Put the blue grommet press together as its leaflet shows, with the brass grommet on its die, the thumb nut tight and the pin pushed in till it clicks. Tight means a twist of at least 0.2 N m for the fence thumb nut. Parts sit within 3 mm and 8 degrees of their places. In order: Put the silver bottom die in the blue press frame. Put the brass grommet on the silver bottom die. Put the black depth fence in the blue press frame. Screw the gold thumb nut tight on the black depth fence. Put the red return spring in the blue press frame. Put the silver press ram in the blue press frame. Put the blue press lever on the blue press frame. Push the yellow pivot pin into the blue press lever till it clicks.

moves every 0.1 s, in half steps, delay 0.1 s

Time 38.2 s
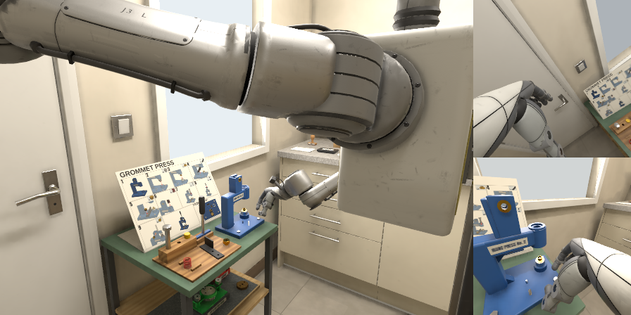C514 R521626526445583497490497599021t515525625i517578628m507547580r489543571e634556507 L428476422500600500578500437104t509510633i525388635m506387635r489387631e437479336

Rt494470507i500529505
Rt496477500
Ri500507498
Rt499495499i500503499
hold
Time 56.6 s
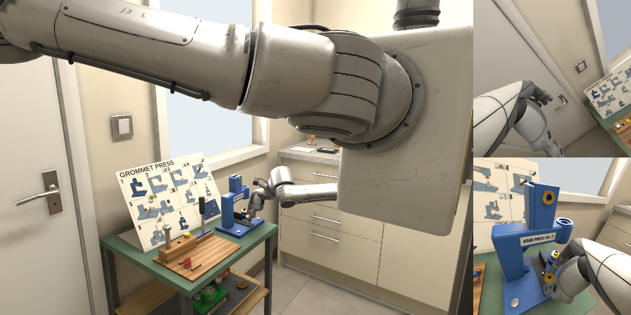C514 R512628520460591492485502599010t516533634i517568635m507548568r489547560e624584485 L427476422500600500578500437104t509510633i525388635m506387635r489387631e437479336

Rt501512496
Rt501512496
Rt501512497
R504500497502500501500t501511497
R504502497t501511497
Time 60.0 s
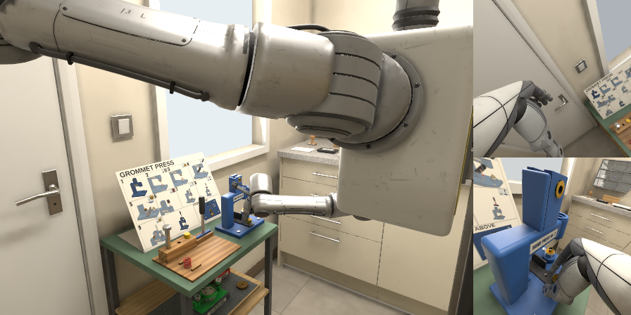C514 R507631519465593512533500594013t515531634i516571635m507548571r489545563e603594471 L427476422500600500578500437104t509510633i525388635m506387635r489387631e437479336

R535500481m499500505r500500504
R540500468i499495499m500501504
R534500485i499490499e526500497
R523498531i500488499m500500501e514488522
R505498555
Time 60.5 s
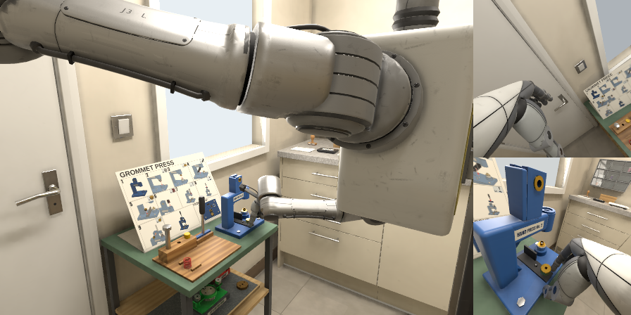C514 R515631514464593513533500594016t515529634i516575636m507547578r489544570e611595468 L428475422500600500578500437104t509510633i525388635m506387635r489387631e437479336

R482498538i501500500m500500501r500500501
R469500523i500502500
R468498531t501504500
R474498512t501508500
R482498467t502511499i500501500e478506490
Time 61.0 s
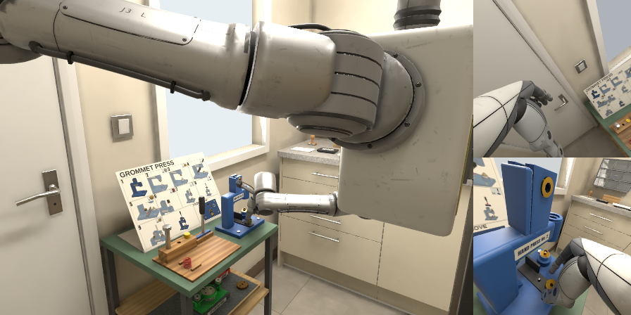C514 R510631523464593512533500594022t514521635i516572635m507547579r489544571e606593473 L427476422500600500578500437104t509510633i525388635m506387635r489387631e437479336

R500500445t502509499e497510479
R521498461t500501500e516508485
R533498476t500498500
R537500469i499495499
R531500486t500498500i500490499
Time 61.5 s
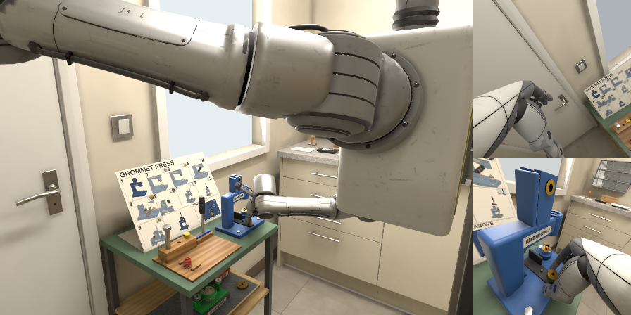C514 R511631516464593513533500594017t515531634i517580636m507547580r489544571e607594470 L427476422500600500578500437104t509510633i525388635m506387635r489387631e437479336

R521498530i501489498
R506498554
R482500538i499500500e477488525
R471500524i499502501m499500501e466490521
R468498531i500502501
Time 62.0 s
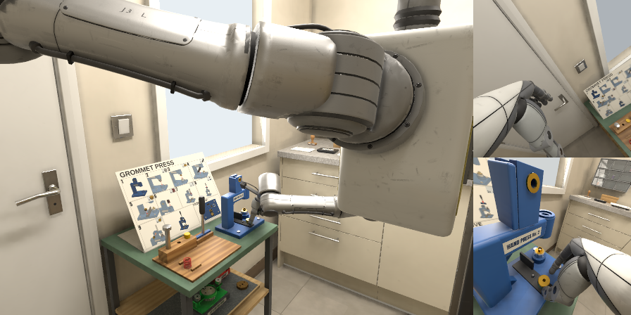C514 R514631521464593512533500594017t514525634i517570635m507547579r489544571e610593472 L427476422500600500578500437104t509510633i525388635m506387635r489387631e437479336

R474498512t501508499i500501500
R482498467t502511499
R500500445t502508499
R520498458t500501500
R532498475t500498500e528504493
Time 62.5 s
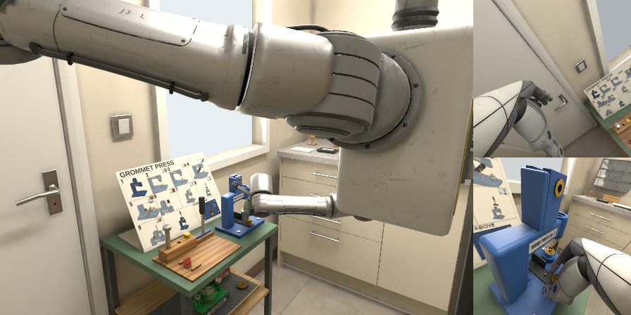C514 R508631518464593512533500594013t515531634i516572635m506547580r489544571e604594471 L427476423500600499578499437104t509510633i525388635m506387635r489387631e437479336

R537500469i500494499e531504490
R531500486i500490498
R522498533i501488498
R503498555
R482498538i500500501
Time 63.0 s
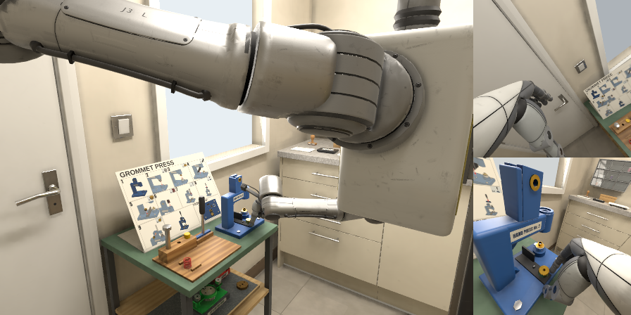C514 R515631517464593513533500594014t515529634i517572635m506546580r489544571e611594470 L428475422500600500578500437104t509510633i525388635m506387635r489387631e437479336

R472500522
R468498531i500502501e463488522
R476498533t501507500
Rt502510499
R504498506t501509499
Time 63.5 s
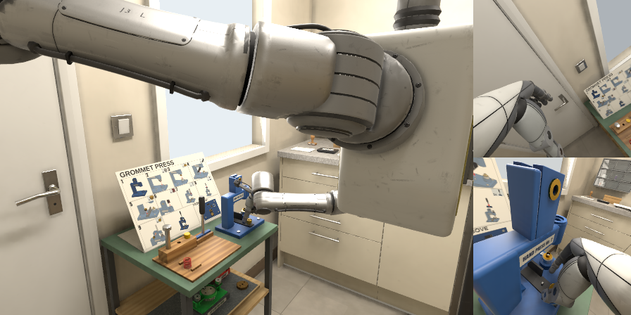C514 R509631525464593512533500594020t514523635i517573636m506546580r489544571e604592475 L427476422500600500578500437104t509510633i525388635m506387635r489387631e437479336

Rt501507499
Ri499500499
hold
R503500493
R497500463
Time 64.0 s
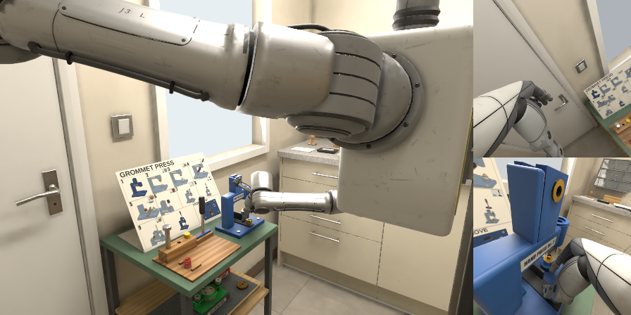C514 R508631526464593512533500594014t515530634i516572635m506547580r489544571e604592475 L427476422500600500578500437104t509510633i525388635m506387635r489387631e437479336

R499500437
R512500446t500498500
R529498472t499496500e524504491
R537500473t499495501e530504492
R534500474i500491499e527506489
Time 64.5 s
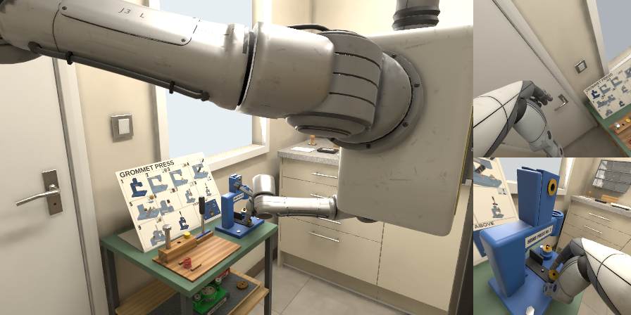C514 R510631517464593513533500594015t516532634i516580636m506547580r489544571e607594470 L427476422500600500578500437104t509510633i525388635m506387635r489387631e437479336

R525500512i501489499e516496508
R512500550i501491499e504486529
R490498549i500499500
R474498527i499502500
R468498525
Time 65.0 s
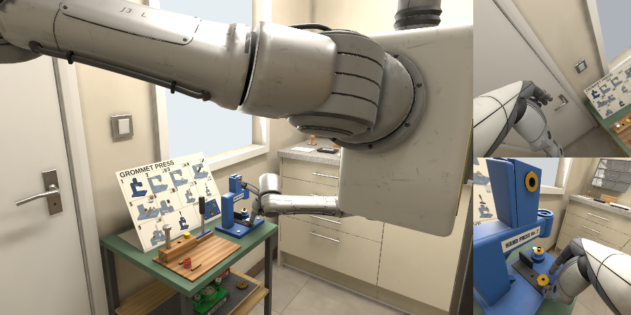C514 R515632521464593512533500594016t514526635i517570635m506546580r489544571e610593472 L427476422500600500578500437104t509510633i525388635m506387635r489387631e437479336

R471498524t501507498
R477498487t502510498i500501500
R491498449t502511498
R512500451t501504499e509510482
R529498472t500499500
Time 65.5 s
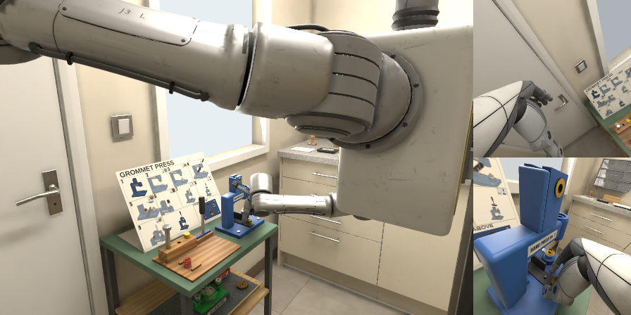C514 R508632519464593512533500594013t515530634i517572635m506547580r489544571e604594471 L427476423500600499578499437104t509510633i525388635m506387635r489387631e437479336

R537500473t499497501
R535500472i499492499
R525498512i500489499
R514498551i500490499
R490500549i500498500e484486530
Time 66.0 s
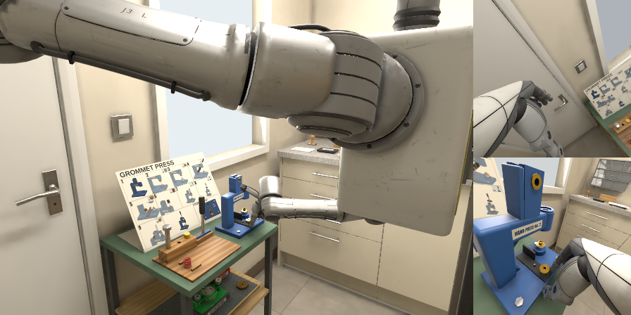C514 R515632515464593513533500594015t515528634i516573636m506546580r489544571e611595469 L428475422500600500578500437104t509510633i525388635m506387635r489387631e437479336

R474500527i500502500e467490522
R468496527e463490518
R470498526t501507499e465492514
R478500485t502510499e473502496
R492500447t502510498
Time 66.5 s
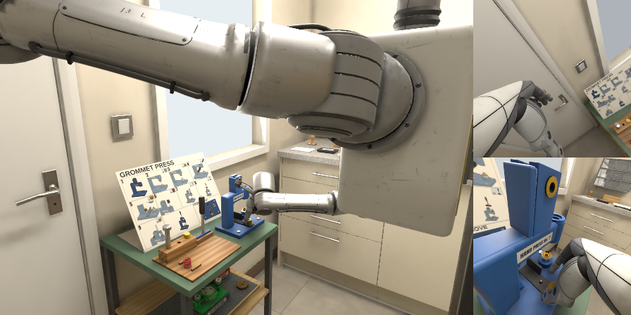C514 R509632524464593512533500594021t514522635i517572635m506547580r489544571e605592474 L427476422500600500578500437104t509510633i525388635m506387635r489387631e437479336

R512498451t501504499
R531498472t500499500
R537500473
R534500474i499492499
R524498511i500489498e517494510
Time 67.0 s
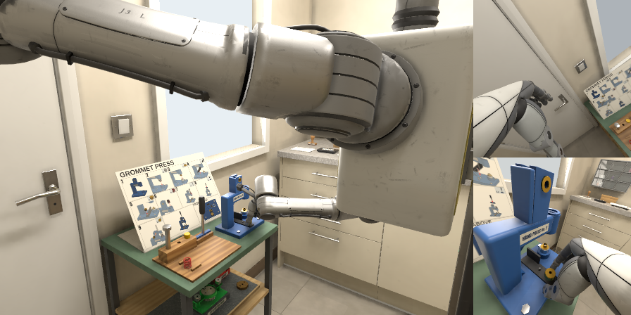C514 R512632515464593513533500594018t515530634i516581636m506547580r489544571e609595469 L427476422500600500578500437104t509510633i525388635m506387635r489387631e437479336

R514498551i501490498e505484531
R492498549i500498500e485486528
R475500526i500502500e468492516
R467498524i500502501
R468500525
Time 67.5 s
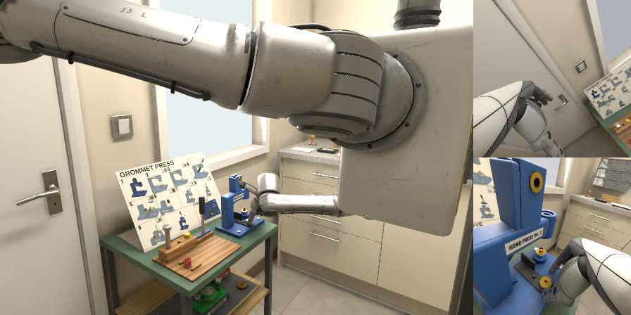C514 R513632521464593512533500594020t514523635i516571635m506546580r489544571e609593473 L427476422500600500578500437104t509510633i525388635m506387635r489387631e437479336

R477500487t502510499
R491498449t502510499
R512498451t501503500
R531498472t500499500e524504491
R537500473i499497499e530504492
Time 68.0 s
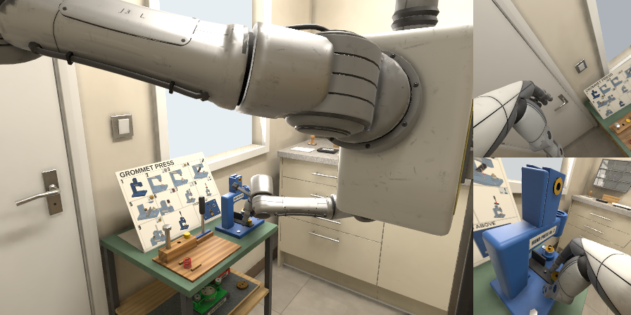C514 R508632517464593513533500594014t515531634i517575636m506547580r489544571e605594470 L427476422500600499578500437104t509510633i525388635m506387635r489387631e437479336

R534500474t500498500i499492498e527506490
R525500512i500489497e516498508
R512498550i500491498e505486527
R491498547i500499500
R475500526i500501501
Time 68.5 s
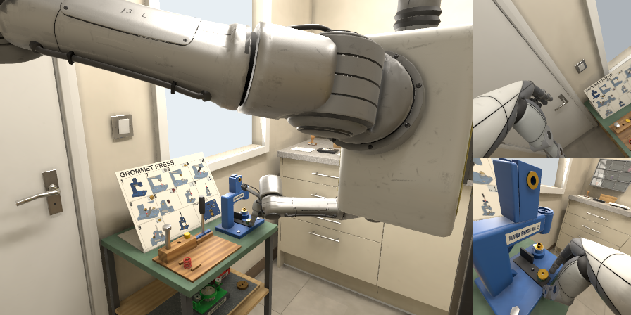C514 R515632519464593513533500594014t515529634i516571634m506546580r489544571e611594471 L428475422500600500578500437104t509510633i525388635m506387635r489387631e437479336

R468498525i500502501
R470498535t501506499
R485498526t502510499
R498498513t502511499
Rt502508499
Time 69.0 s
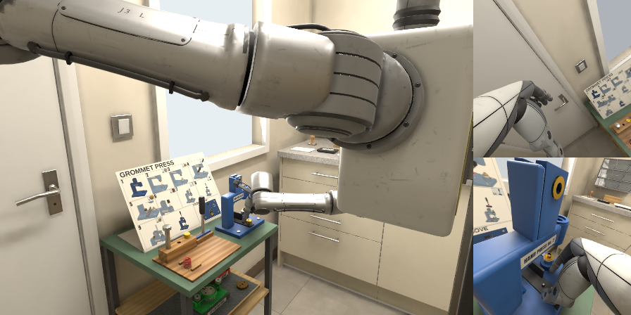C514 R508632526465593512533500594019t514525634i516573636m506546580r489544571e604592475 L427476422500600500578500437104t509510633i525388635m506387635r489387631e437479336

Rt501506499
hold
R504498497
R500500471
R495500440e493512477
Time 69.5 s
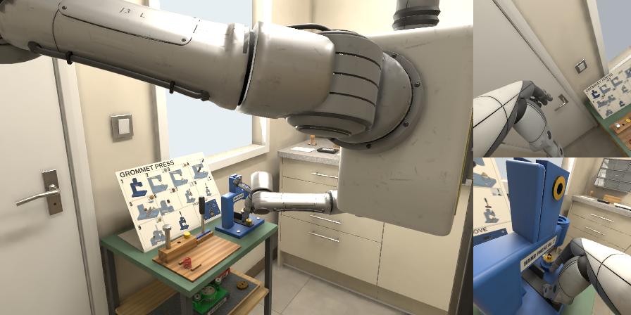C514 R508632526464593513533500594013t515531634i516573636m506546580r489544571e604592475 L427476422500600500578500437104t509510633i525388635m506387635r489387631e437479336

R506500441t500498501e505512480
R524498467t499496501e520506490
R535500477t499496501
R537500469t499497500i499493498
R530500497i500490498
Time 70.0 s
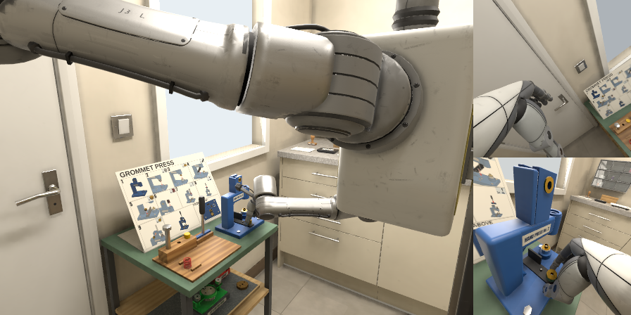C514 R511632516464593513533500594017t515531634i516581637m506547580r489544571e608594470 L427476422500600500578500437104t509510633i525388635m506387635r489387631e437479336

R520500542t500499500i501489498
R498498552i500496500e490486531
R477498531i500500501e471490524
R467498522i499502501e463492518
R468498531t501506499i500501500
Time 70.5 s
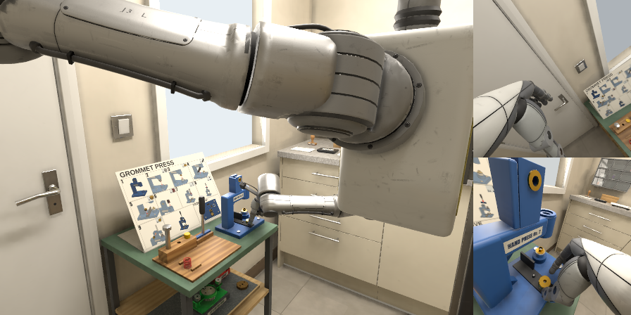C514 R513632521464593512533500594019t514523635i516571635m506546580r489544571e609593473 L427476422500600500578500437104t509510633i525388635m506387635r489387631e437479336

R476498500t502509499
R486498454t502511499
R506498445t501505499
R526498468t500499500
R535500477e529502494
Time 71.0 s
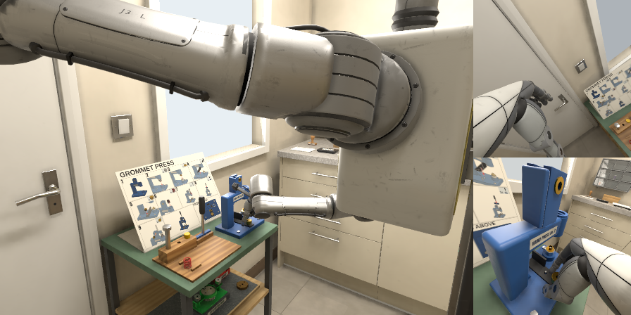C514 R508632518464593513533500594013t515531634i517574636m506547580r489544571e604594471 L427476422500600499578500437104t509510633i525388635m506387635r489387631e437479336

R538500467i499494499
R530500497i499489498
R519500544i500489498
R498498552i500496499
R477498529i500501500
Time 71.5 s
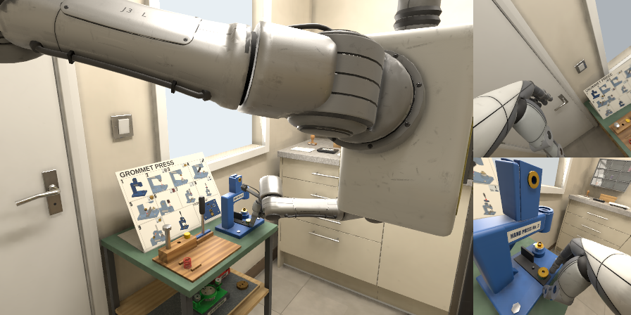C514 R516632518464593513533500594014t515529634i516571635m506546580r489544571e611594470 L428475422500600500578500437104t509510633i525388635m506387635r489387631e437479336

R467498522e463490518
R467498533e462488524
R475498501t502509499e471496506
R486498454t502511499e483510481
R506498445t501505499
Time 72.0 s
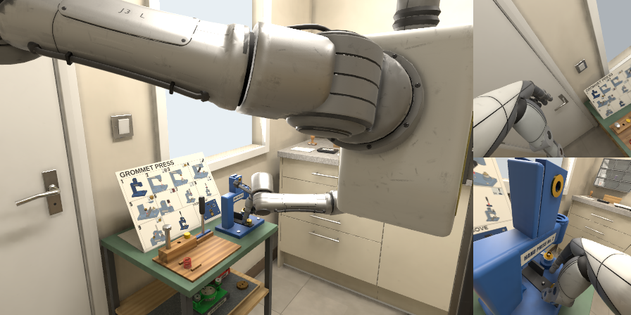C514 R508632524465593512533500594017t514526635i516572635m506547580r489544571e604592474 L427476422500600500578500437104t509510633i525388635m506387635r489387631e437479336

R526498468t500499500
R536498475
R540500468
R532500497i499489499
R520500542i500488499e510486527
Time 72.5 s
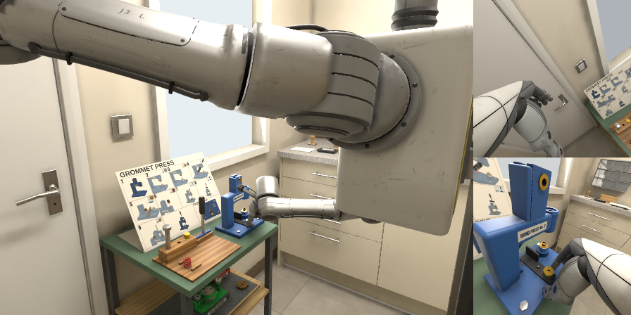C514 R513632514464593513533500594018t515529634i516581636m506547580r489544571e610595469 L427476423500600499578500437104t509510633i525388635m506387635r489387631e437479336

R498498552i500495499
R477498531i500501500
R467500522
R467498533t501506499
R476498513t502510499
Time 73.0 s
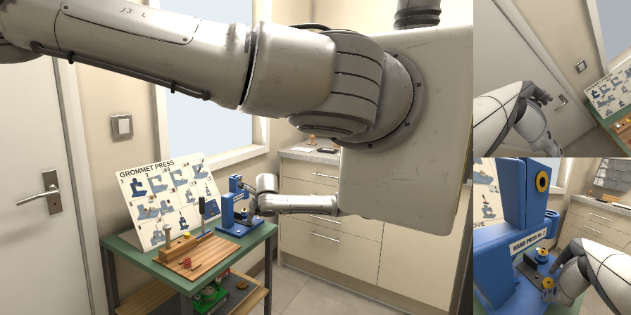C514 R511632522464593512533500594022t514521635i516572635m506547580r489544571e607593473 L427476422500600500578500437104t509510633i525388635m506387635r489387631e437479336

R486496478t502511499
R506494463e505506489
R526492473500498500500t500499500
R530494488500486500500
R514496498499474502500
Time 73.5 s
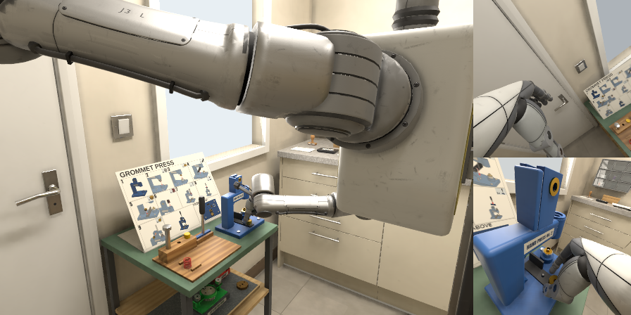C514 R510631520465593512533500595012t515531634i516572635m506547580r489544571e606593472 L427476422500600500578500437104t509510633i525388635m506387635r489387631e437479336

R505498503501466503500
R503498504501464503500
R504498502498464504500e543474536
R504496502498462504500
R504496502501462503500
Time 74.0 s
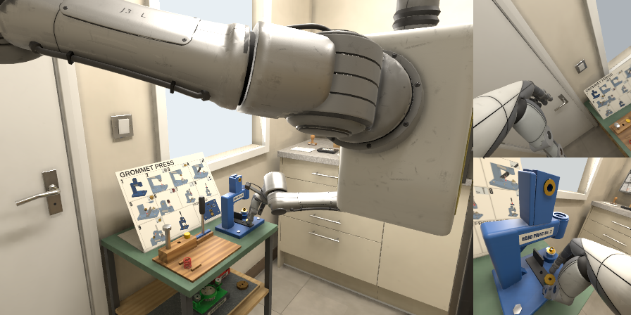C514 R512631519461592502505500600014t515529634i516572635m506547580r489544571e618589478 L427476422500600500578500437104t509510633i525388635m506387635r489387631e437479336

R504496502501466503500
R504496502499478502500
R502498501499490502500
hold
hold
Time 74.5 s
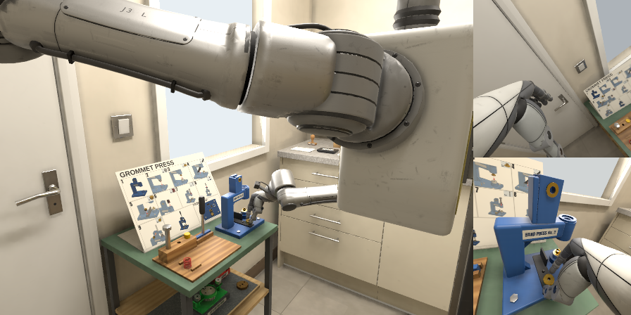C514 R512631519461592492481500598014t515529634i516572635m506547580r489544571e625584485 L427476422500600500578500437104t509510633i525388635m506387635r489387631e437479336

R501496498499494502500
R502496501499488502500
hold
R503498499500496500500
R501498498
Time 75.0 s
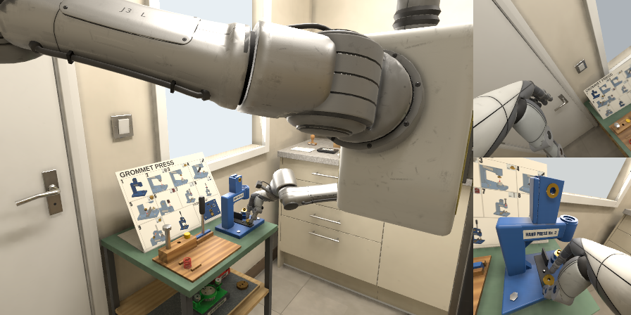C514 R512631520460591490475500597014t515529634i516572635m506547580r489544571e627582486 L427476422500600500578500437104t509510633i525388635m506387635r489387631e437479336

hold
Rt500501500i500498500
Rt501505500i500495500
hold
Ri500495500
Rt500506498i501492498
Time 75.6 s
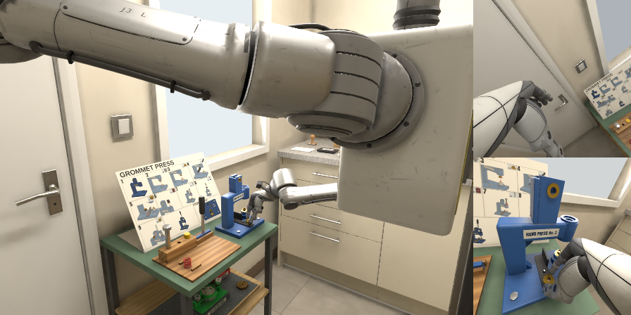C514 R512630520461591490475500597010t516532634i516569636m506547580r489544571e627582486 L427476422500600500578500437104t509510633i525388635m506387635r489387631e437479336

Rt502522492i504477491m500500497r500500498
Rt504536484i507464482r500500497
Rt504537483i507463481m500500496r500500497
R502504496500502500500t503531485m500500497r500500497
R502506496500508500500t503532484i506468482m500500497r500500497
R502508496500516500500t504533483i507467481m500500497r500500497
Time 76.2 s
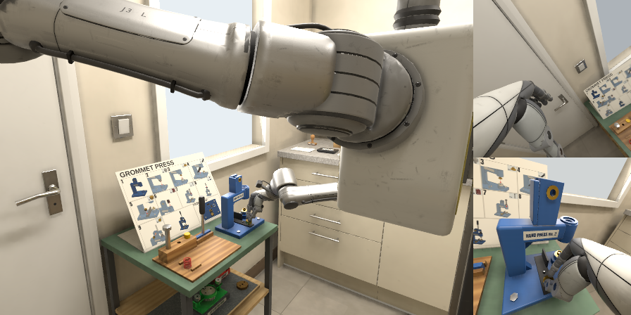C514 R512630520460591490475500597000t517540632i518562634m506547576r489544567e627582486 L427476422500600500578500437104t509510633i525388635m506387635r489387631e437479336

R501512494500526500500t504533483m500500497r500501497e474526475
R501516494498536499500t504533483m500500497r500501497e465532466
R501516494498540499500t504533483m500500497r500501497e457534460
R499518493499540497500t504533483m500500497
R499518493499540497500t504533483m500501497r500501498
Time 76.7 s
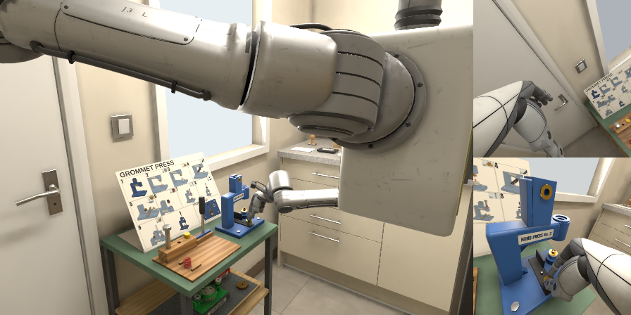C514 R512630520458591500499499600000t517540632i518561634m507547571r489545562e621588479 L428475422500600500578500437104t509510633i525388635m506387635r489387631e437479336

R499518493498540499500t504533483
R499518493498540499500t504533483m500501498r500501499
R498518495498542499500t504533482e445520467
R498518495498542499500t504533482
R498516495496542498500t504533482i506467480
